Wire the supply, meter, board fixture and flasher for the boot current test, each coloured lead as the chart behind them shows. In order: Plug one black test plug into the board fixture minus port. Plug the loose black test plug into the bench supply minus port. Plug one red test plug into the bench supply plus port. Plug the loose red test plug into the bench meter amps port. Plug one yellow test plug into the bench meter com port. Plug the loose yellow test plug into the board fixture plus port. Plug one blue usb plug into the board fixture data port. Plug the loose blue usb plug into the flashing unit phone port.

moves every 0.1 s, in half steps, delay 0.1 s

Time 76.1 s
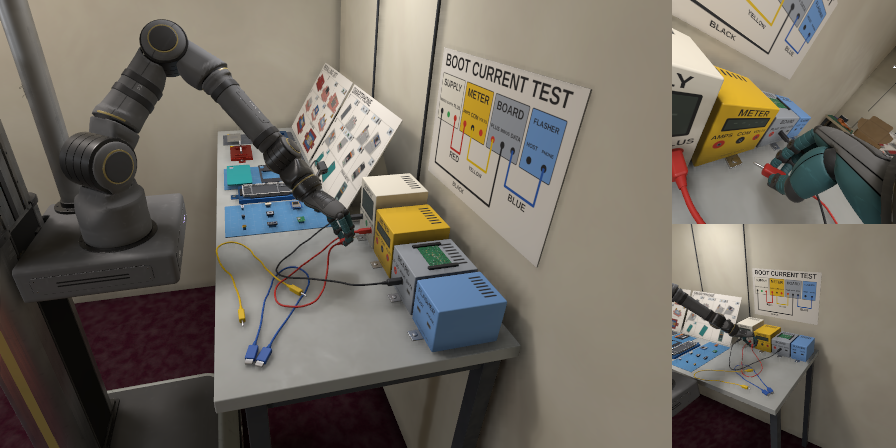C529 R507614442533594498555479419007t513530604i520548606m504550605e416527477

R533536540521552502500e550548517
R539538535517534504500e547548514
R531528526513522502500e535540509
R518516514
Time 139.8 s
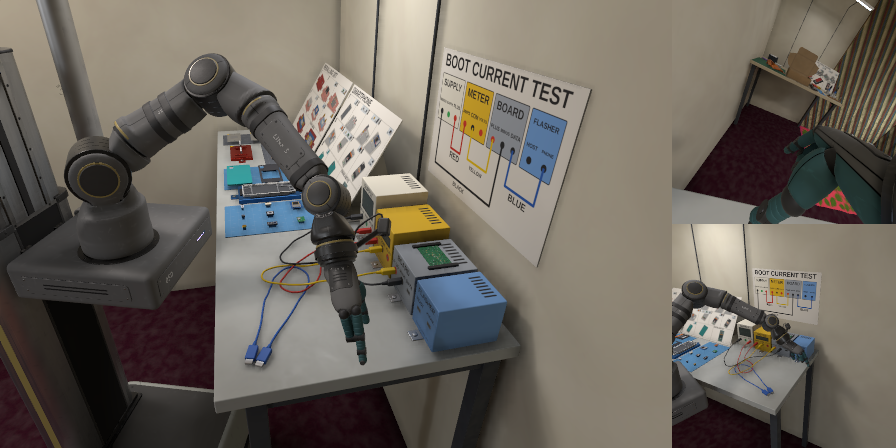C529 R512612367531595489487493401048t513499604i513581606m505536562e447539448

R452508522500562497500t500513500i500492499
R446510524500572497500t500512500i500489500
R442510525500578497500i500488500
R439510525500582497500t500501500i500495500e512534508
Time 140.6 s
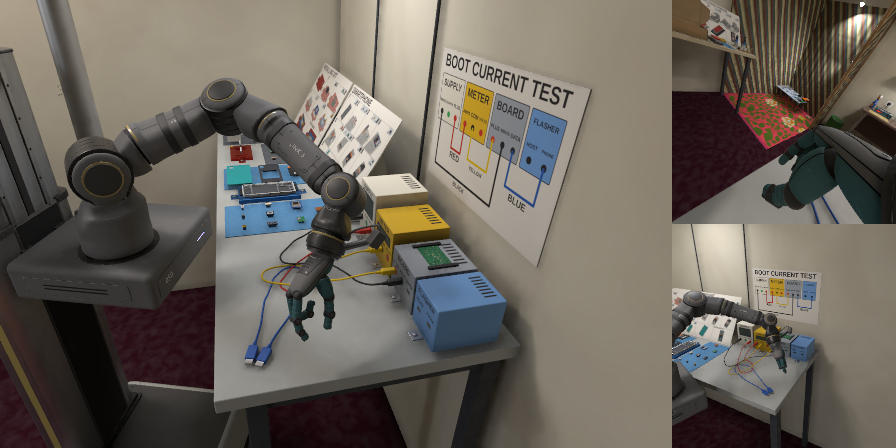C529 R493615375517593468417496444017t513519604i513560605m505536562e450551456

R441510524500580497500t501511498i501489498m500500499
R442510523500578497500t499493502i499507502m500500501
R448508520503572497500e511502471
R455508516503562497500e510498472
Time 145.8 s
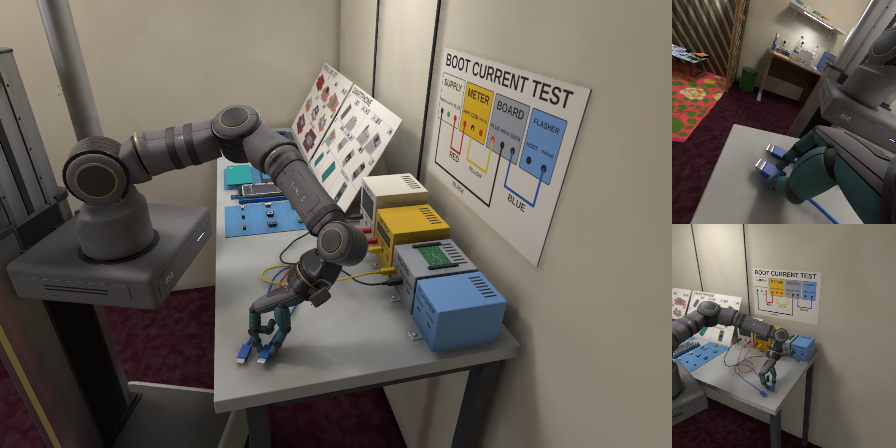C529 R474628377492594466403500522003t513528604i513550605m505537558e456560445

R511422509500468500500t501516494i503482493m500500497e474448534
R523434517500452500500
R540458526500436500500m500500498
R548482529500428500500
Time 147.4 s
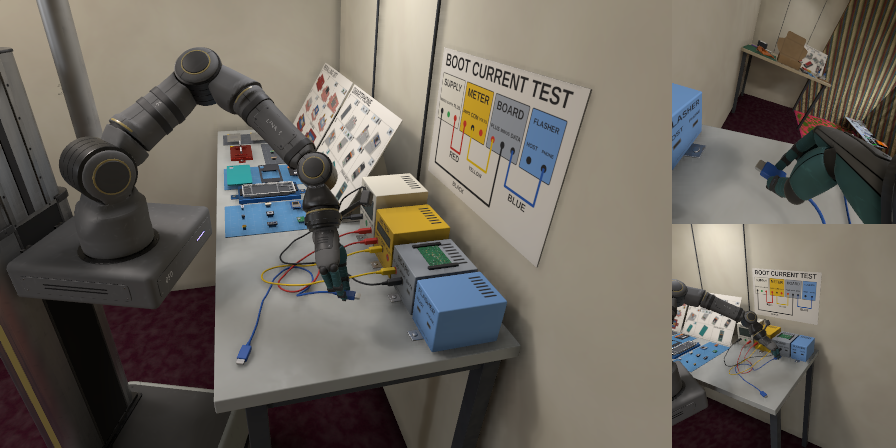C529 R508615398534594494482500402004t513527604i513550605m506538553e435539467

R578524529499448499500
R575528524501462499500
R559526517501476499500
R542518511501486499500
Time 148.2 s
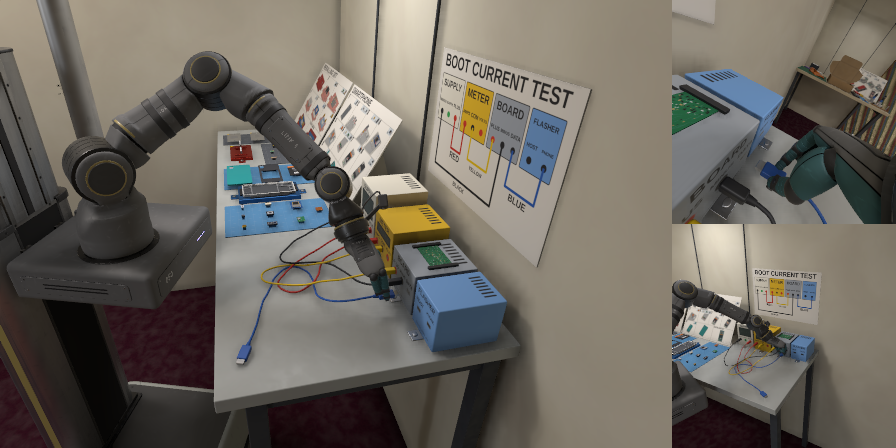C529 R525621405535594506518500402004t513527604i513550605m506538553e442539460

Rm500500499
Rt503517494
hold
hold
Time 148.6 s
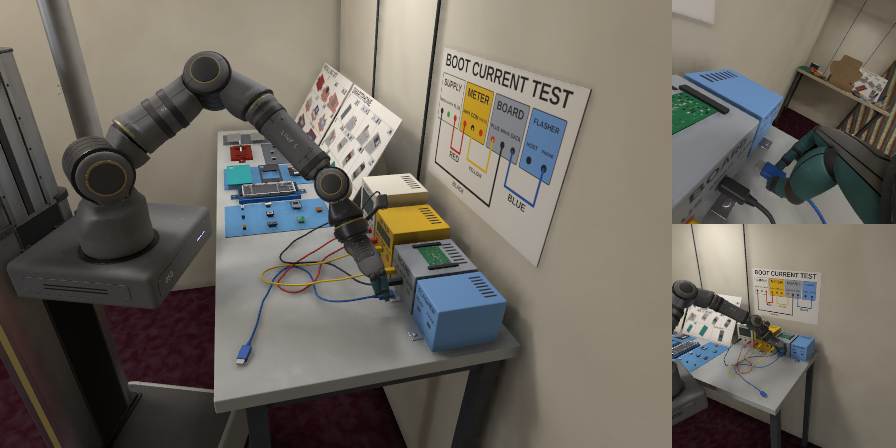C529 R525621405535594506518500402005t513527604i513550606m506538552e442539460

hold
hold
R510500502497498500500
R518500505496498498500e506510500
R522500507
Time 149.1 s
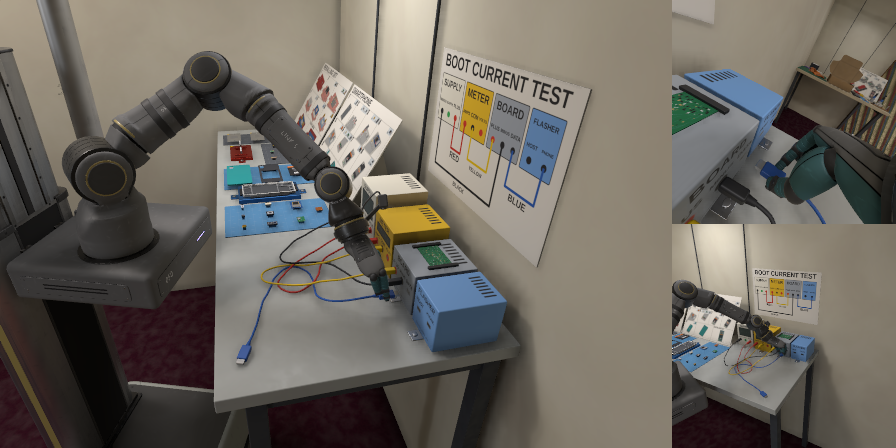C529 R525621405535594506518500402005t514527604i513550606m506538552e442540460

R518498505
R511498503
R506498500
hold
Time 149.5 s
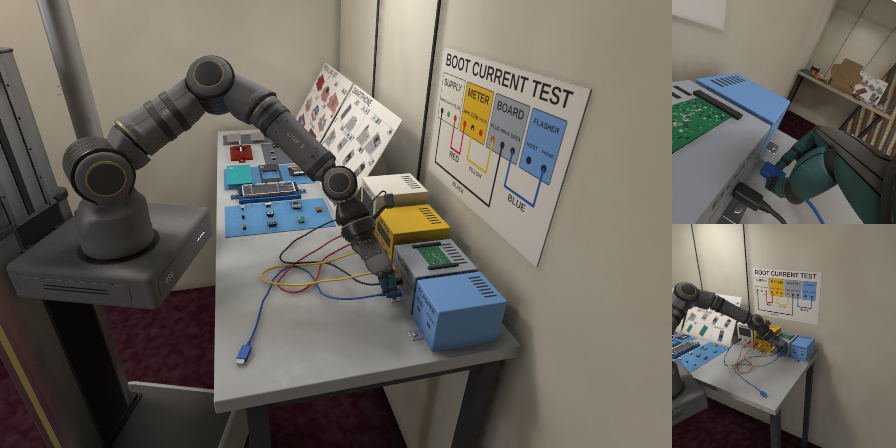C529 R528621406535593505519498402005t514527604i513550606m506538552e443541460

hold
hold
R501500499499500501500
R504500499
R506500500499502501500
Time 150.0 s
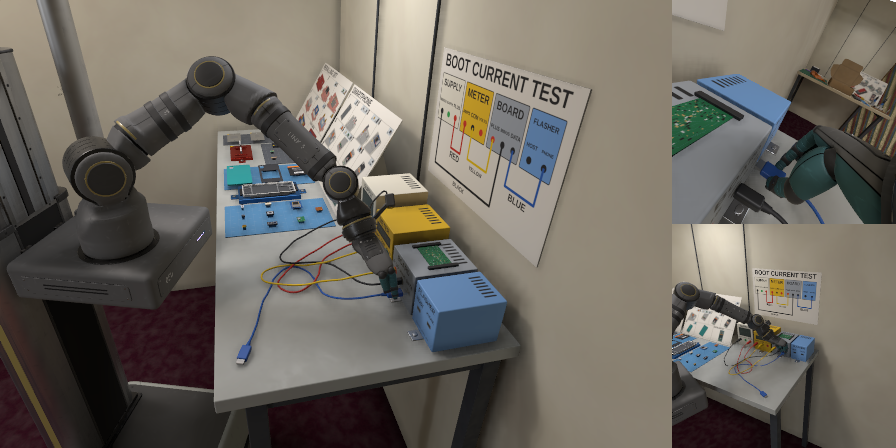C529 R529621406535594505519498402005t514527604i513550606m506538552e443542460

hold
R504500499500504500500
R506500500
R506498500
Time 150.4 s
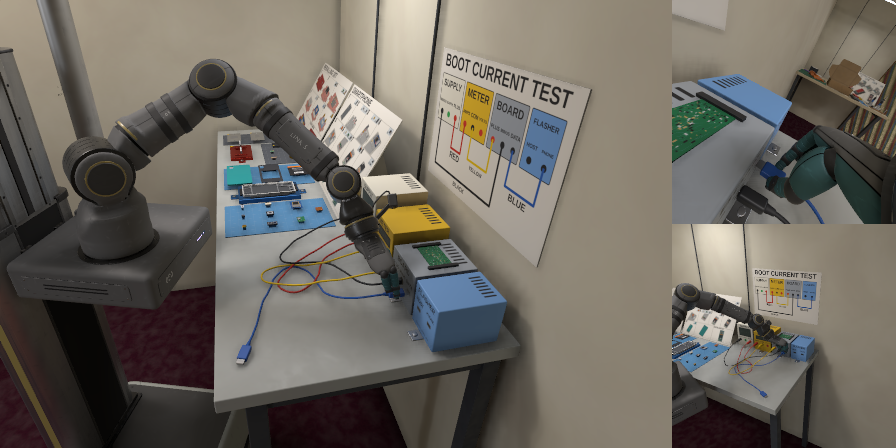C529 R530621406535594504517497402005t514526604i513550606m506538552e443543460

R506498500500502500500
R506500500500504500500t502519493i504480491m500500501
Rt502523491i504476489
R504500502500504500500t504527488i506473486
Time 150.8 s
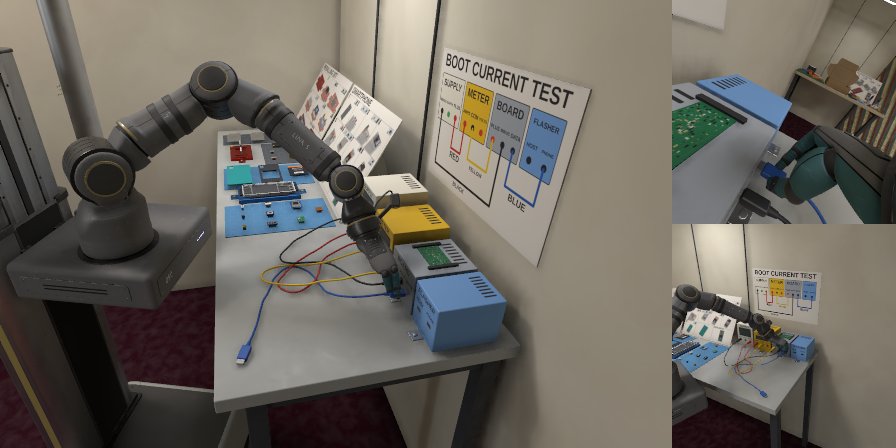C529 R530621406535594503515497401005t512527604i513550605m506538552e444544460

Rt505530486i507470484
R504500502500502500500t506533483i507467480
R506500500500502500500t506536480i508465477
R506500500500504500500
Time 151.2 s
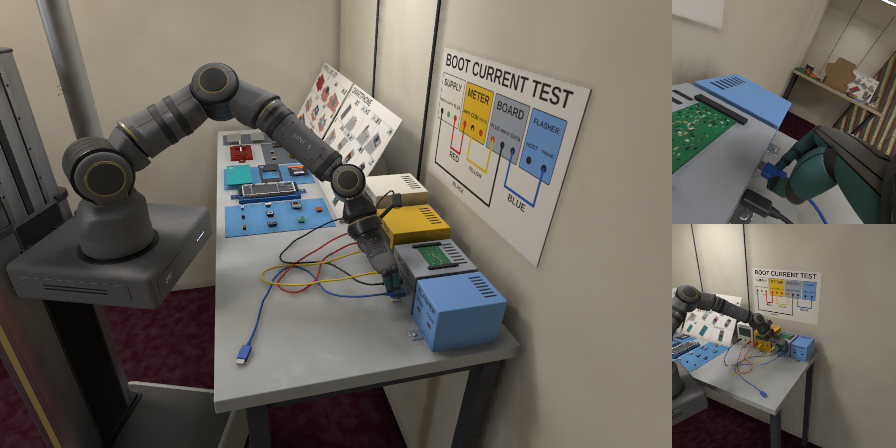C529 R530621406534594502513497401004t512527604i513550605m506538552e444545461

hold
R504500502501502499500t507535480
R504500502501502499500
R506500503
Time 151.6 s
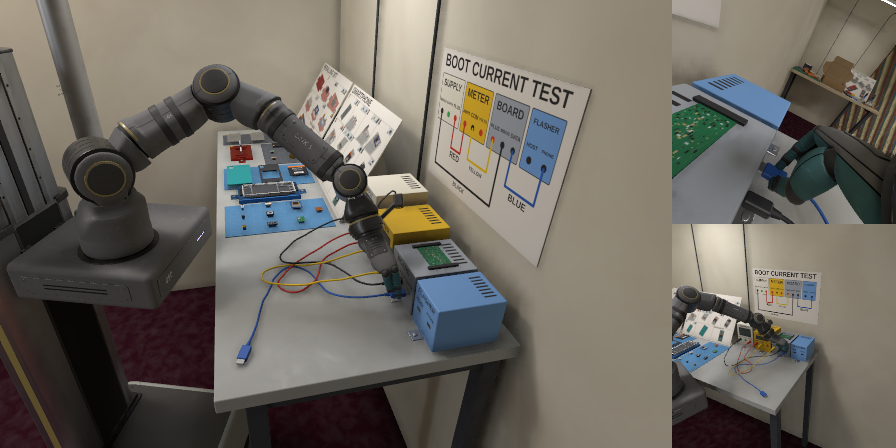C529 R531621406535594502511498401004t511528604i513550605m506538552e445545461

R506500503500502500500
R507498502500502500500
hold
R504500502
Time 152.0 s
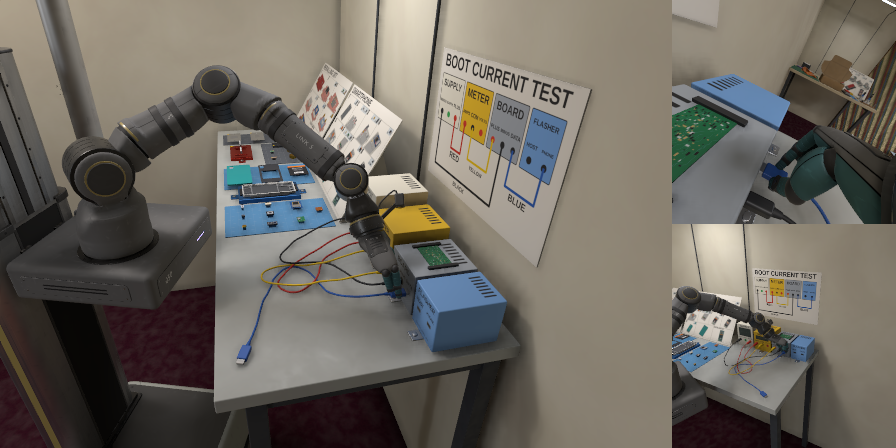C529 R531621406534594501510497401004t511528603i513550605m506538552e445546461

hold
hold
R507500502t509534480
R507500502500502500500
R508500503
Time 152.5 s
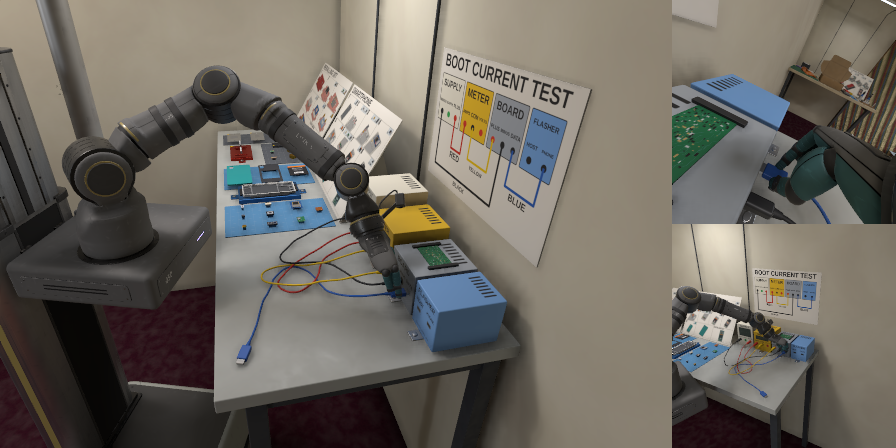C529 R531621406534594501509497400004t511528603i513550605m506538552e445546461

R508502503501504499500
R511502503
R511502503501502499500
R511500503500502500500
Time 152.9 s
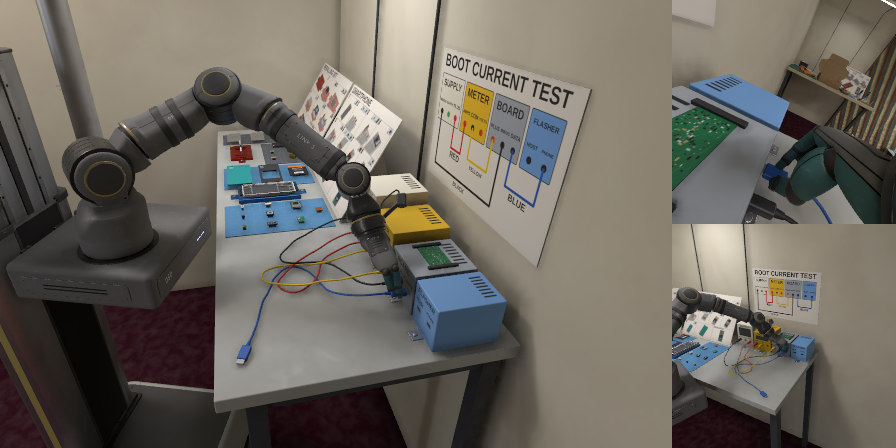C529 R531621407534594500507498400004t510528603i513550605m506538552e445547461

R511500503500504500500
R513502505t511534481
R514502506501504499500
R517502506
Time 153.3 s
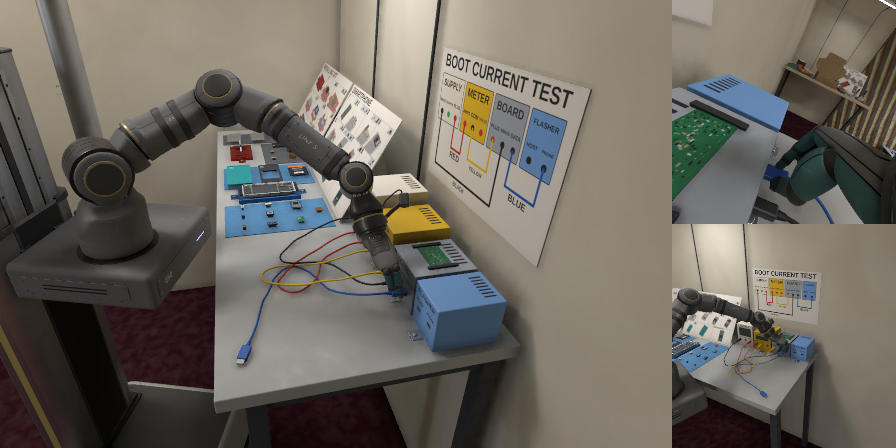C529 R532621407534594499505498400003t509528603i513550606m506538552e446548461

R517502506500504497500
R519504507
R519504507500504500500
R513504505500502500500
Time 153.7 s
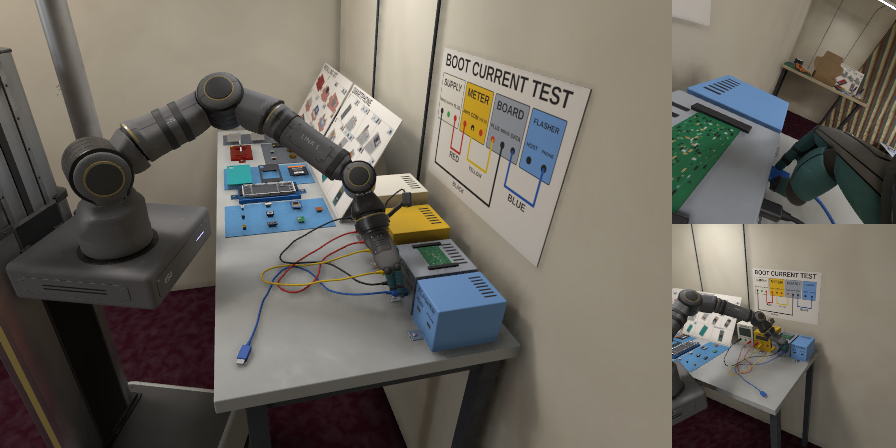C529 R533621407535594499502498400004t511528603i513550606m506538552e446549461

hold
R510502505t512534481
hold
R504502502501496499500
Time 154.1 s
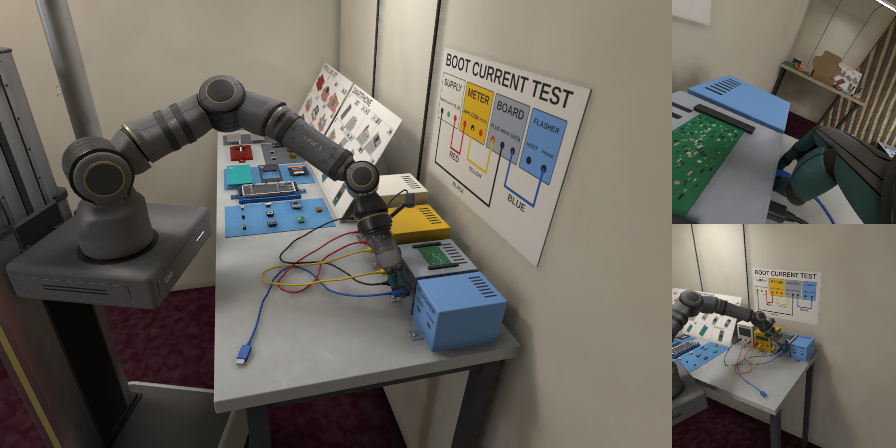C529 R533621407534594498501497400004t510528603i513550606m506538552e447550461

R500502500501490499500
R497500497500486500500
R497500497500486500500
R497500497500490500500
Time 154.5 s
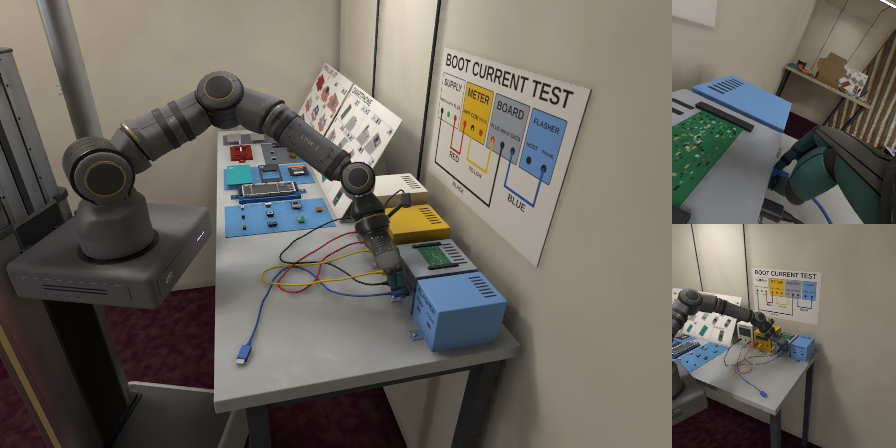C529 R533621407535594500506498400004t512528603i513550606m506538552e446549461

hold
hold
hold
Rt507527487i506472485
Rt502510497i501490497
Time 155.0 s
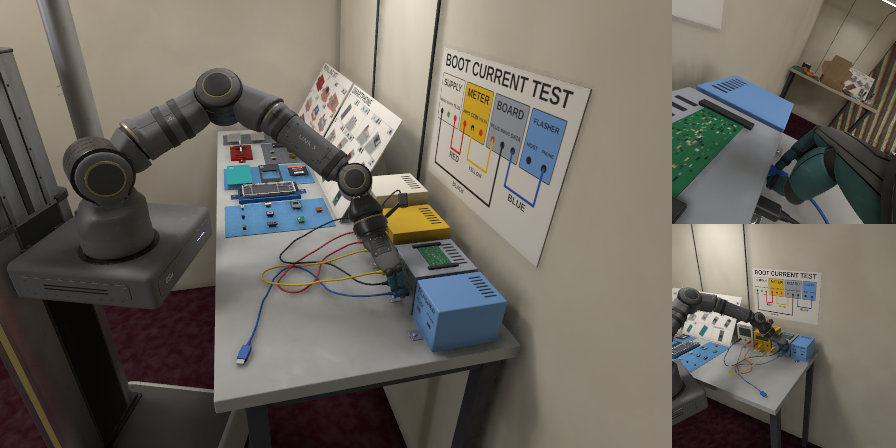C529 R533621407535594501510498401004t514528604i513550605m506538552e445547461

Rt500499500i500501500
Rt500499500i500501500
Rt500499500i500501500
Rt501499500i500502500
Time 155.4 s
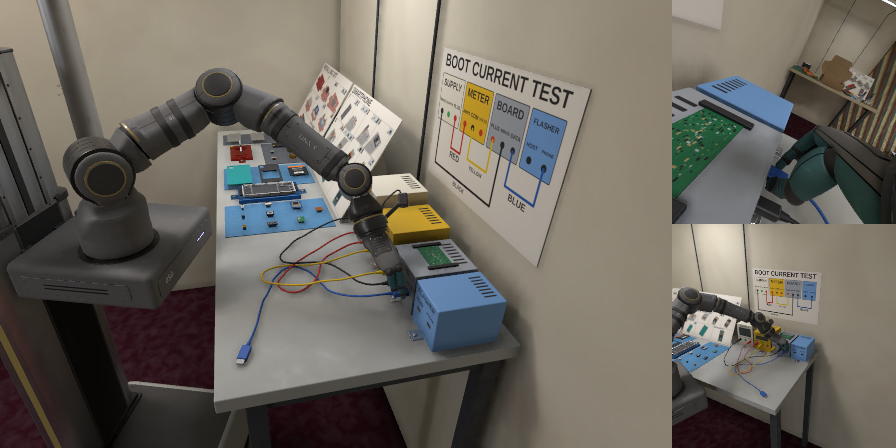C529 R533621407535594501510498400008t513525604i513552606m506538552e445547461

Rt501495500i500505500m500500501
Rt500495500i500506499m500501503
Ri500503499m500499504
Rt500499501m500500505
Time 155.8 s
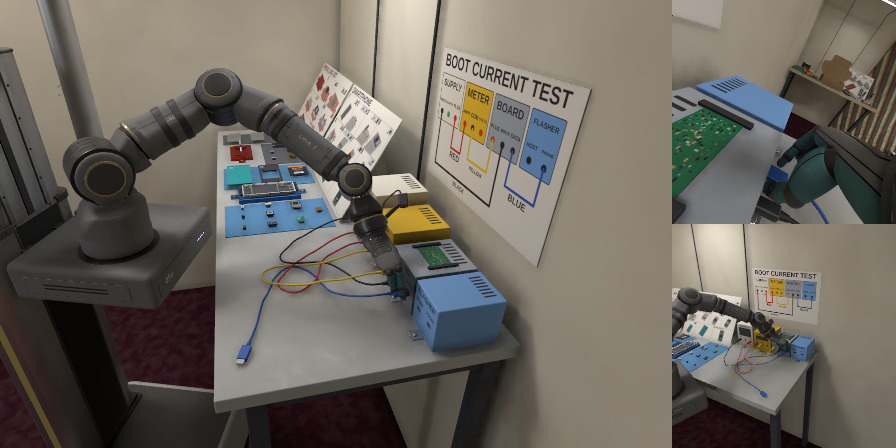C529 R533621407535594501509498400015t513521604i513557605m506538554e445547461

R499496499500498500500m500500505
R492486497501496499500t500501500m500500504
R483472494501494499500
R465456488504498499500
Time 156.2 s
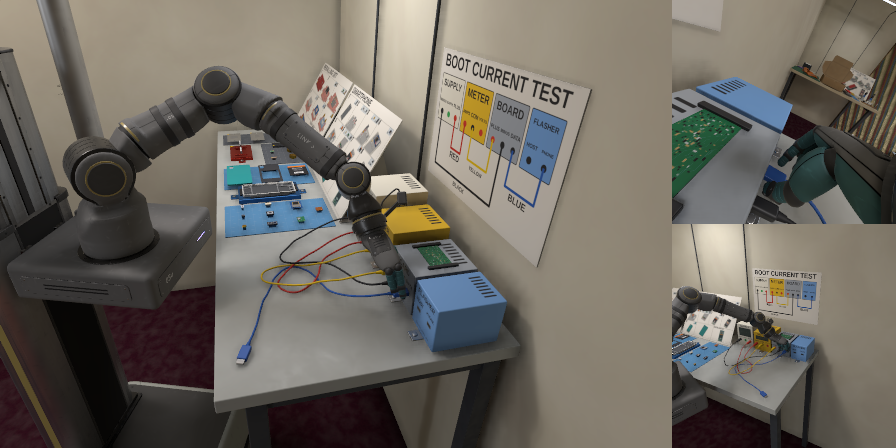C529 R532620407535594502511498401015t513521605i513558605m506538560e445546461

R447448483504506499500m500500501
R429460478504532499500t499500500
R416478473501558499500e474498534
R411492470500576500500m500499501e485518538
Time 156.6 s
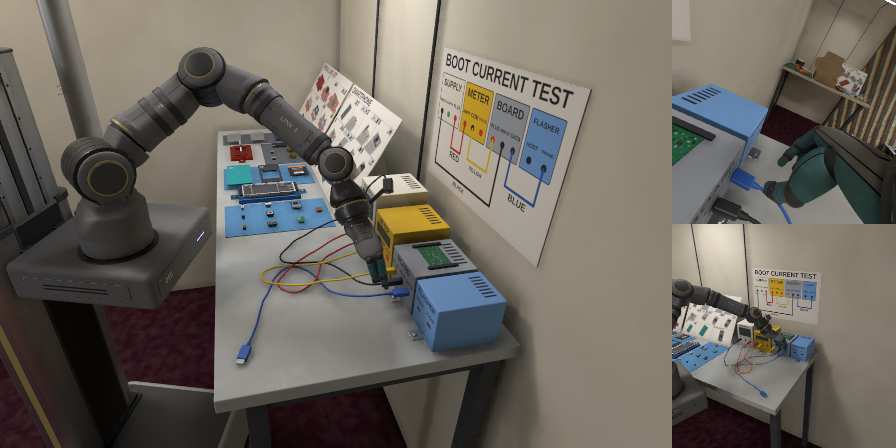C529 R522612404536593501501500400014t513521604i513558605m506538561e439538462

R408496470499582501500
R408498467499584501500
R410498469499584501500
R410498469499586501500
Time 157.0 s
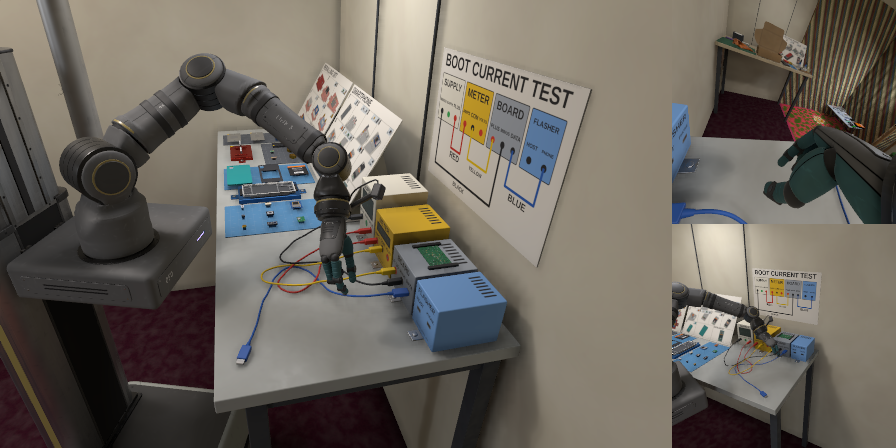C529 R504611397531593481448500414014t512521604i513558605m506537562e437543468

R410496469500586500500e519518491
R408498467501584501500e524514481
R408498464501584501500e525510474
R407506466500582503500e528512472
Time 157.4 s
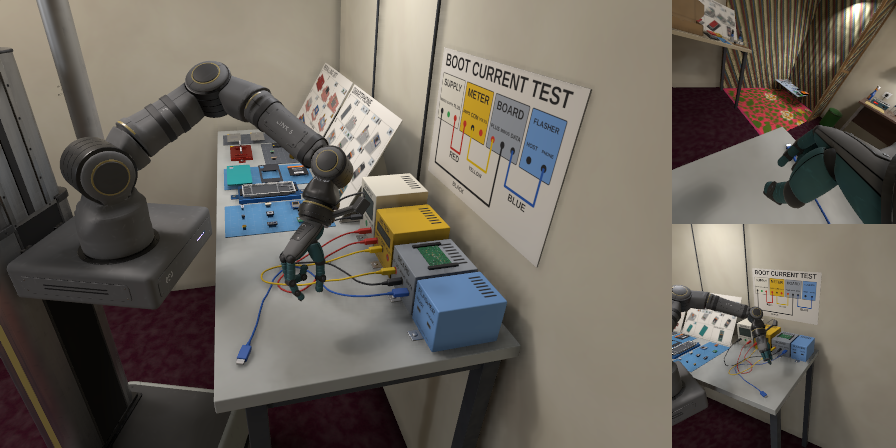C529 R489611392521593470416501445014t512521604i513558605m506537562e440545467

R405514464500578503500
R411526464501564501500
R421536469500548500500
R442534477500530500500
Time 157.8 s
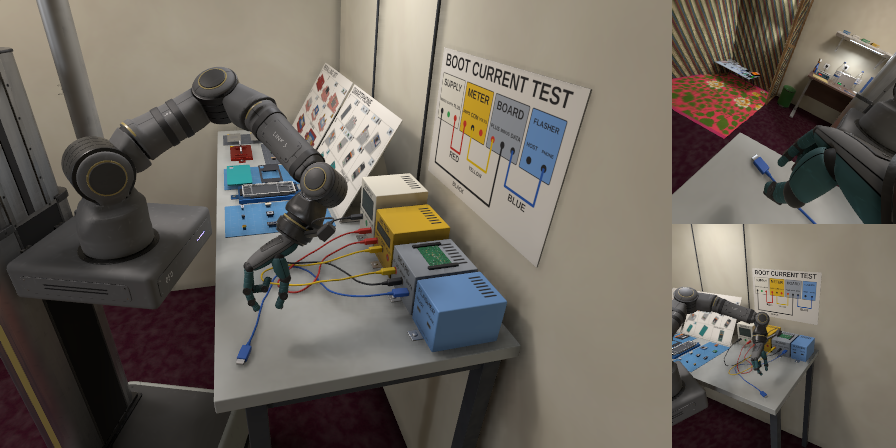C529 R472614385505593465401500487014t512521604i513558605m506537562e444547462

R460526485500518500500
R478516490
hold
hold
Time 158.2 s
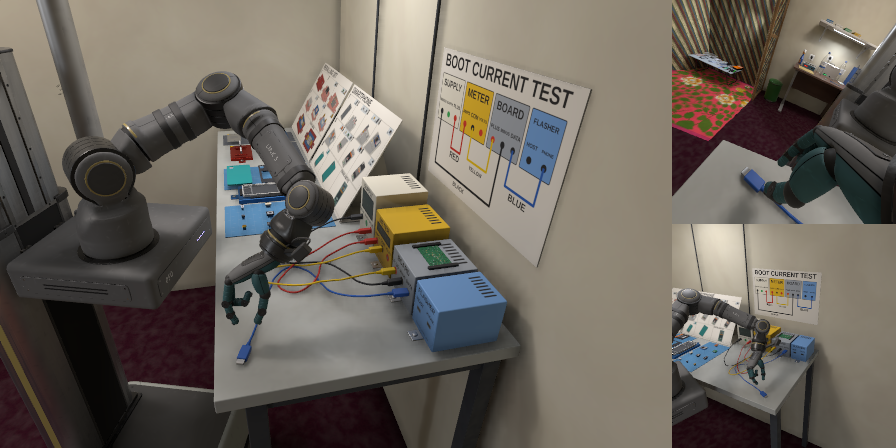C529 R465619383501593464400501498014t512521604i513558605m506537562e446548461

hold
R499512493500502500500t500497500i499503500
R499526484
R498544477t500498500i500502500
R498556474501502501500
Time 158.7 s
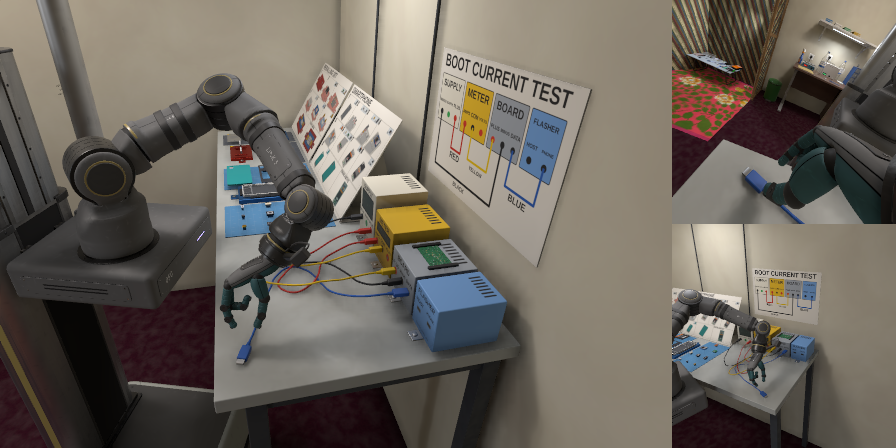C529 R465621382501593464400501498017t512519604i512560605m506537562e447550460

R498554480
R499542487
R500524494
hold
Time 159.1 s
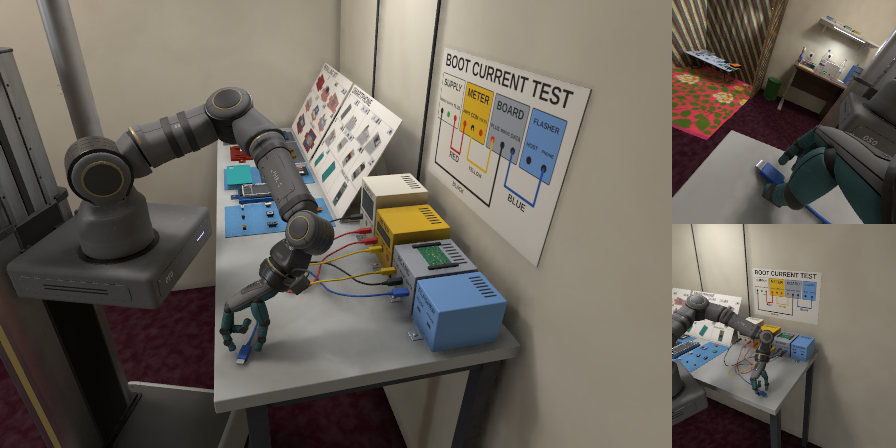C529 R465630378500593464400500499017t512519604i513560605m506537562e451555457

hold
Rt500503500i500499500
Rt500505500i500496500
hold
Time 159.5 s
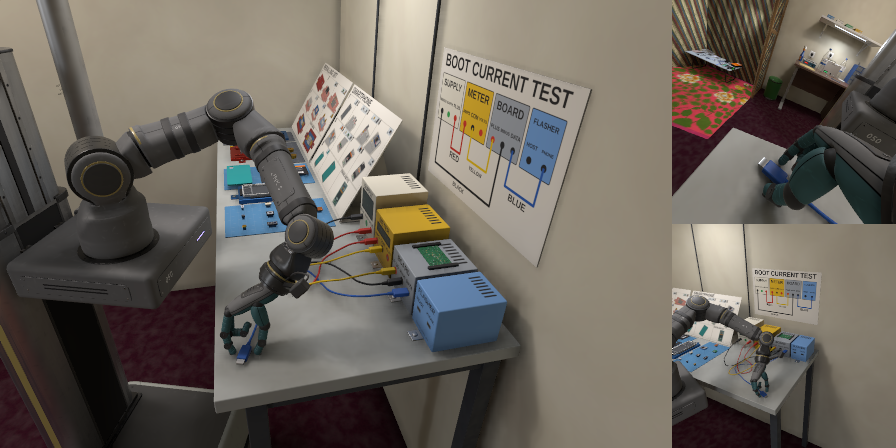C529 R465630378501593464400500499017t513519604i513560605m506537562e451556456

Ri500496500
Rt500505500i500496500
Ri500496500
Rt500505500i500496500
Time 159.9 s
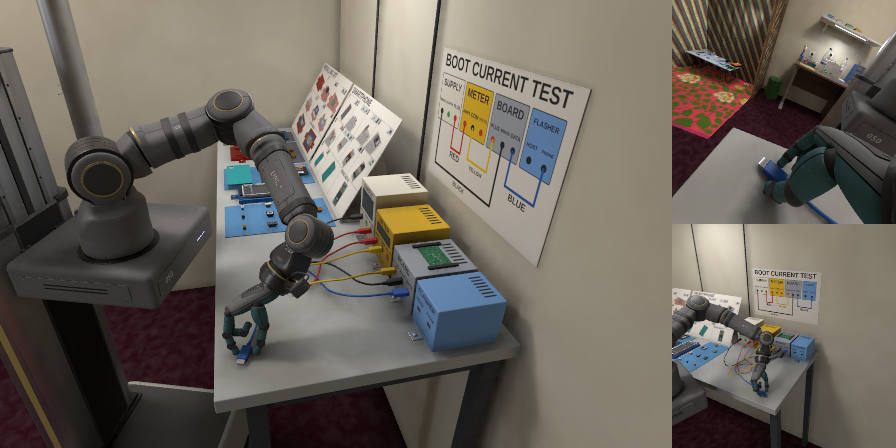C529 R465630378501593464400500499011t513522605i513555605m506537562e451555456

Rt499505500i500496500
Rt499506499i500496500
Rt499507499i500496500
Rt500510498i501493498
Rt501524491i504480491m500500498
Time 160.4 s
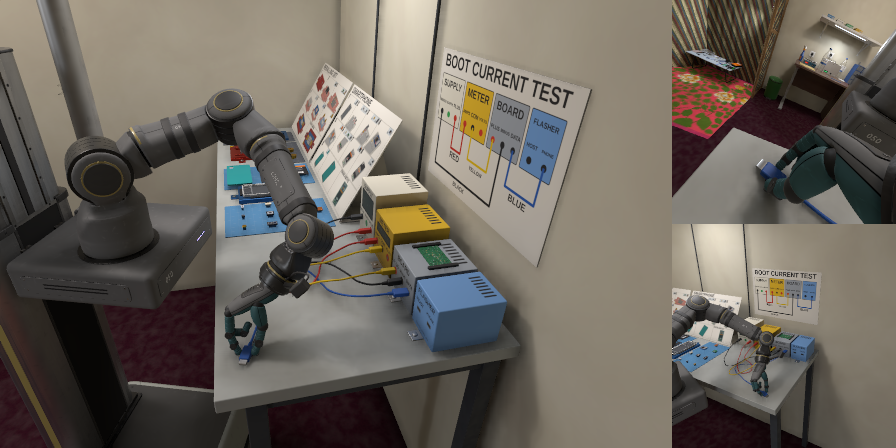C529 R465630378501593464400500499007t514524605i513551606m506537562e451555456

Rt503535482i507469481m500500497
Rt504538478i508467478
R499500499t504538479i508466478m500500497
R499488499500498500500
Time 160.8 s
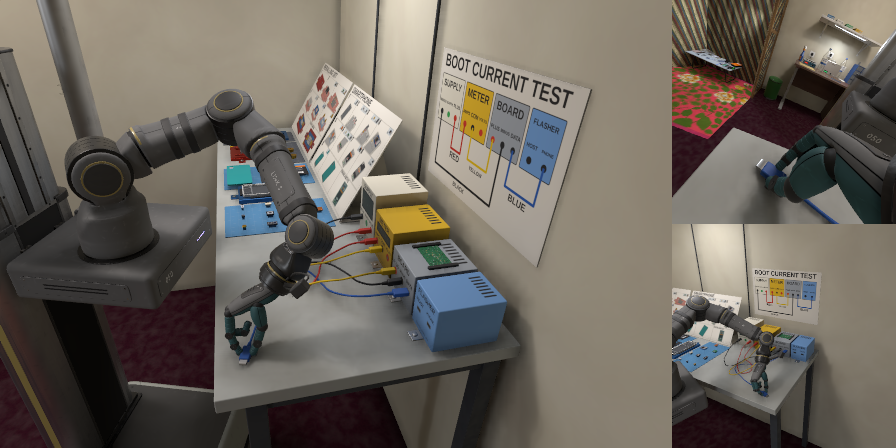C529 R465631378501593464400500499004t514527604i513549605m506537559e451556456

R499472499500494500500m500500497e490478507
R500446500500488500500t503532484i506471483e481464512
R503426500499482501500t501525489i504477489m500500497e474456519
R520422501499468501500t501519493i503483493
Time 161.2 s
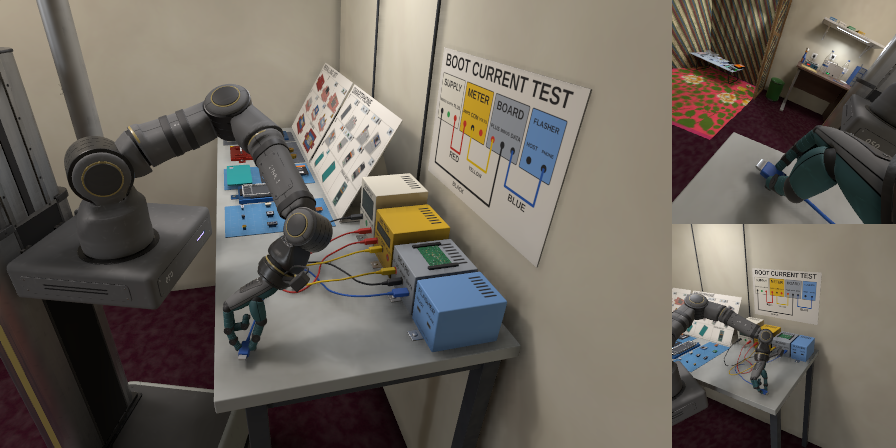C529 R465625378502593464400500494004t514527605i513549605m506537556e448550458

R540432499500452500500t501521492i503481492m500500498
R562458500500438500500t503524490i504477489m500500498
R578482500500430500500t502519493i503482492m500501498
R586496500499428501500t503520492i504480491
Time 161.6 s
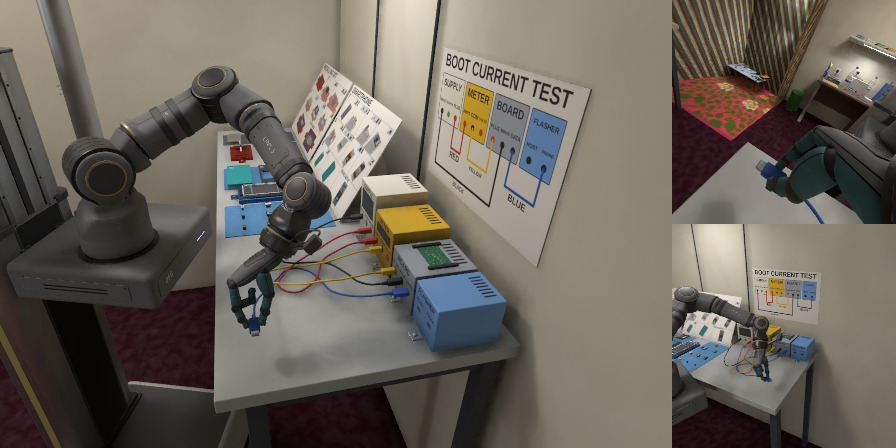C529 R471614378511593466405500470004t513527604i513550605m506537554e444545462

R589500500500426500500
R592502500500426500500t503524490i505477489
R592504500500424500500t503528488i506473486e493478490
R592504500500424500500t503531485i506470483
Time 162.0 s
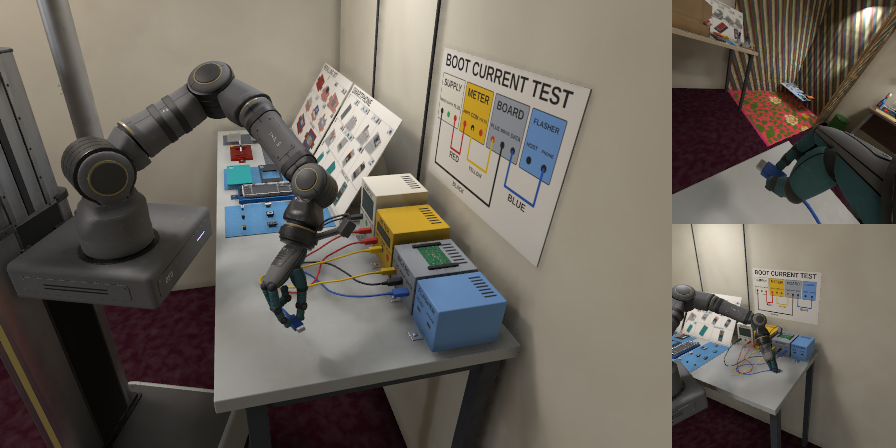C529 R487614379524593474427500432005t514527604i513550605m506538552e442544463

R591502499501424499500t504534482i507468480
R592502498500424497500t505537479i508465477
R592504498500426497500
R595510500499430499500t505536480
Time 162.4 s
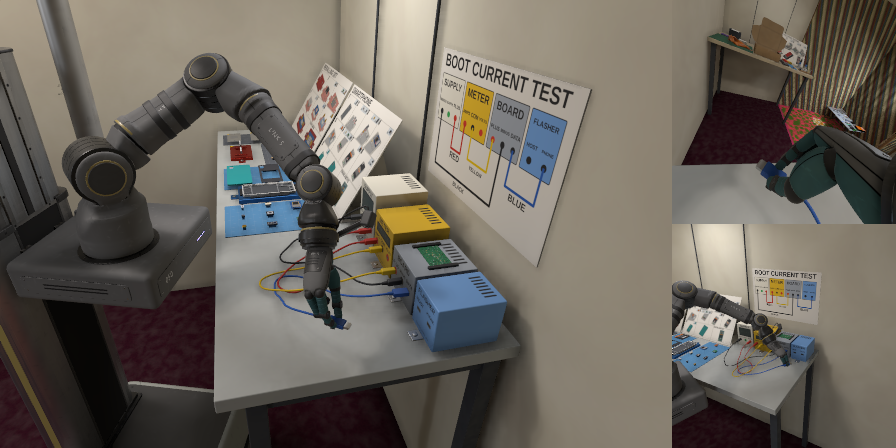C529 R506615379534594490471500404004t513527604i513550605m506538552e443539456

R598516503500436500500
R592524506501448499500
R582528507501460499500
R562526506500474497500
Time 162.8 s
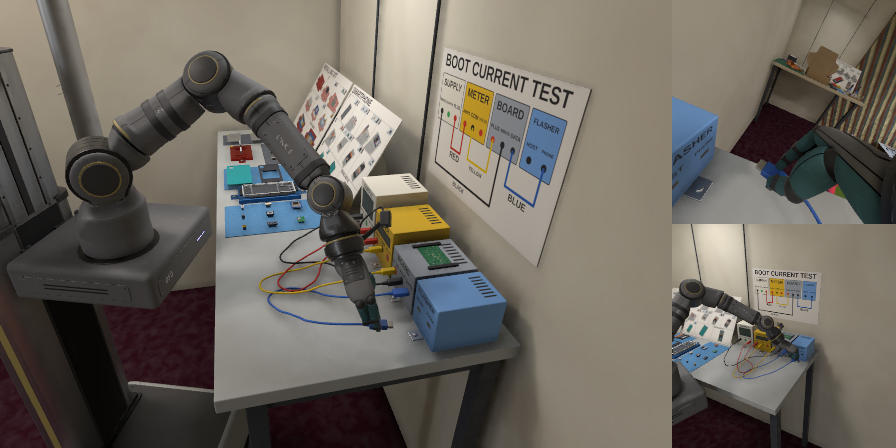C529 R521617381535594501505499400004t513527604i513550605m506538552e446538449

R542520505500484497500e518522481
R521512502e509514492
R508504500t504531485i506470483e504506496
R501500499501498499500t503524490i505476488m500500499e501502499
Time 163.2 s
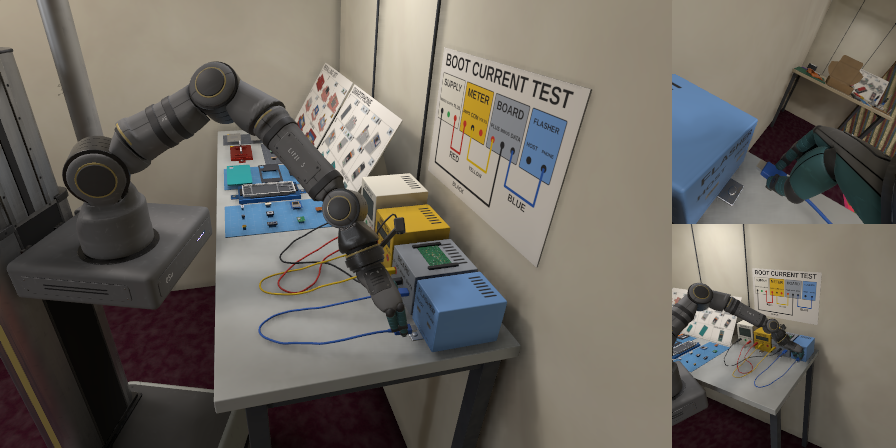C529 R530621382535594505517499401004t513527604i513550605m506538552e449542444

Rt502518494i503482493
hold
hold
R511498503499496499500
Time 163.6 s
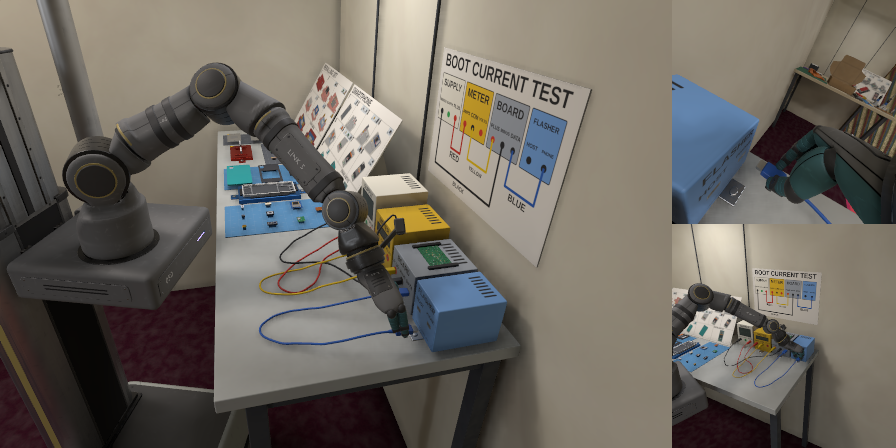C529 R530621382535593506518500402005t513526605i513550605m506538552e449542444

R519498507499494499500
R524500508499494499500
R521500505
hold
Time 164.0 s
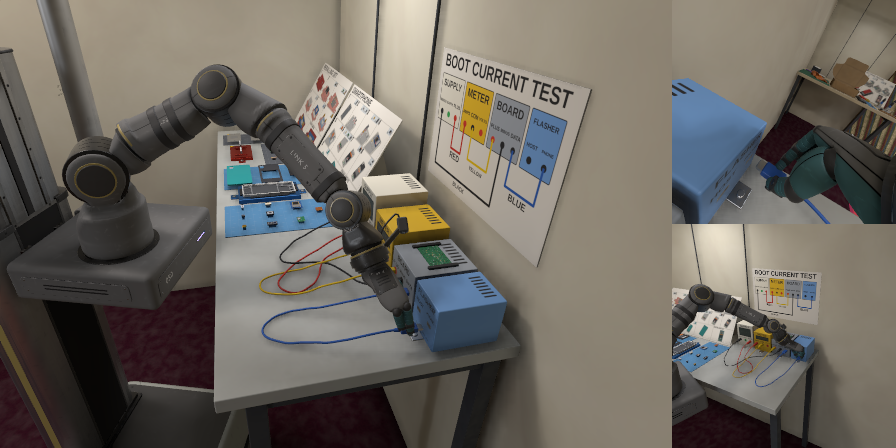C529 R533621383536593507521499402005t513526605i513550605m506538552e450543444

R506500500500498500500
hold
hold
hold
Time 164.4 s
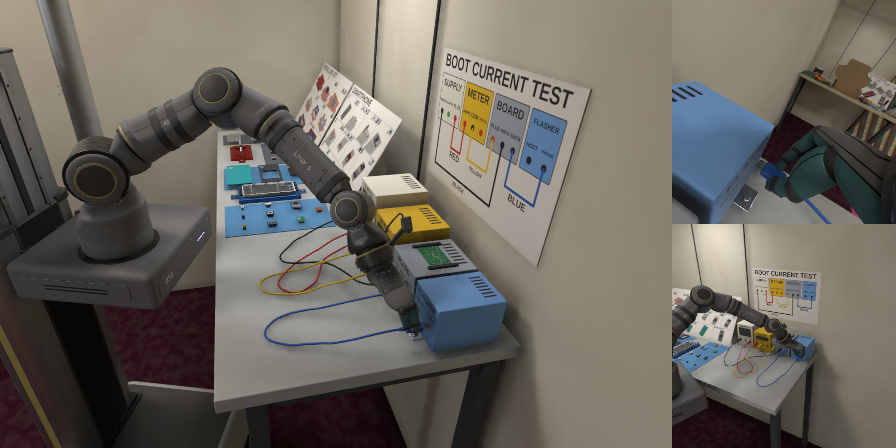C529 R535621384536593507522499402005t513526605i513550605m506538552e451544444

Re502508509
R501498499500502500500
R501498499500502503500
R503498500500502503500
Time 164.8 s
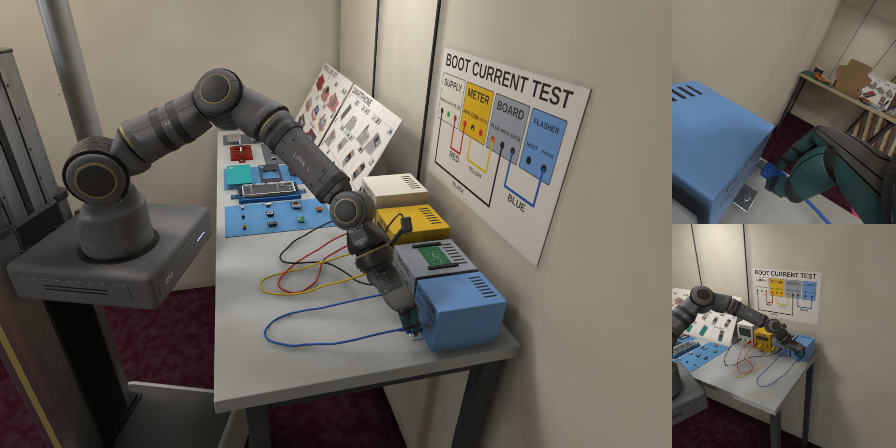C529 R535621384536593507521499402005t513526605i513550605m506538552e451545445

R503498500500502503500e504514510
R504500502499504501500
R506498500
R506500500500504500500
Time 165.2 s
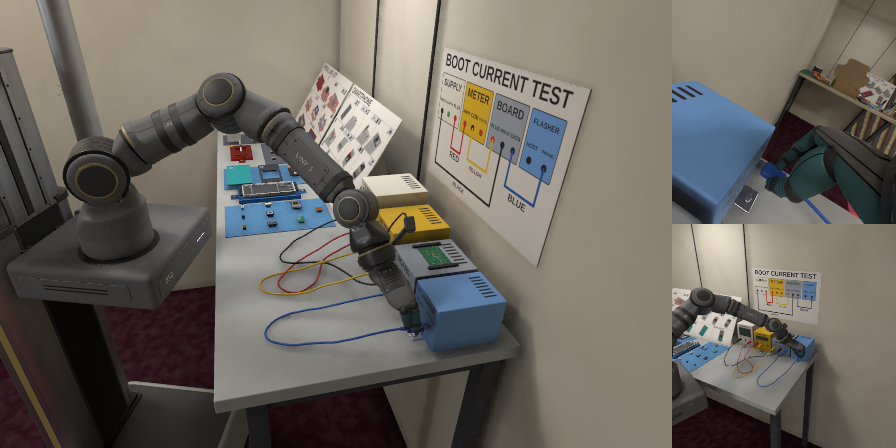C529 R535621384534594506520499402005t513526605i513550605m506538552e451547446

R506498500
R506500500500504500500
R504500502
R504500502500504500500t504522492i504478490m500500501
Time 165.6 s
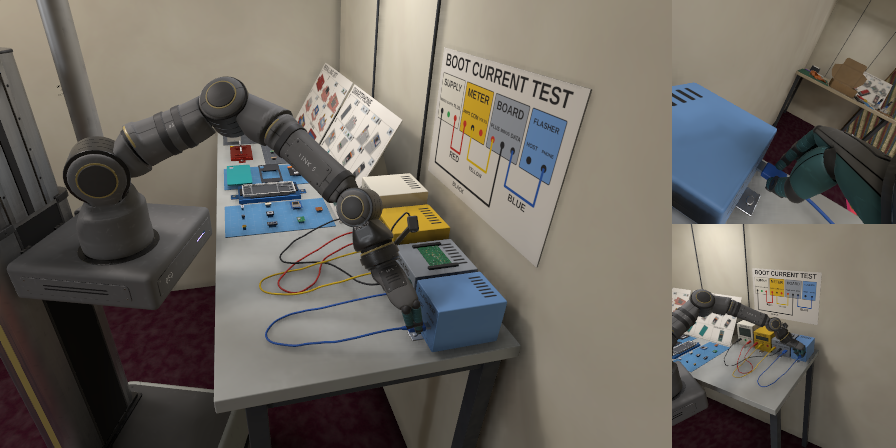C529 R536621384534594505518499402005t512526605i513550605m506538552e452548447

Rt505526489i505475487
Rt506529486i506472484
R506500500501502499500t507533484i507469482
R506500500500504500500t507536481i508467479
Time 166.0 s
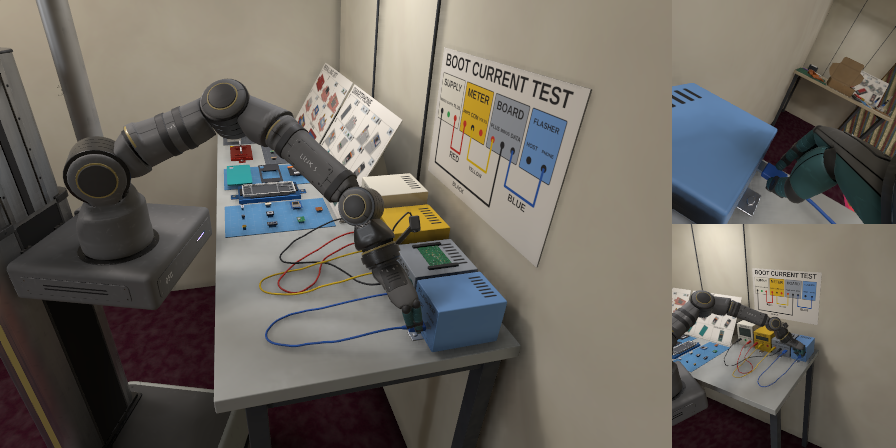C529 R536621384534594504516499401005t513526605i513549605m506538552e452549447

Rt507537479i508466477
R506500500500504500500
R506500500
hold
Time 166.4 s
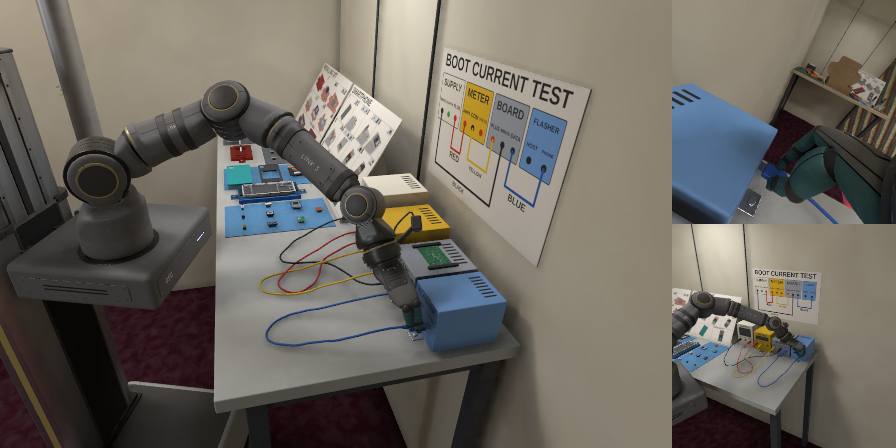C529 R536621384534594504514499401004t512527604i513549605m506538552e452550448

R506500500500502500500
R506502500500504500500
hold
hold
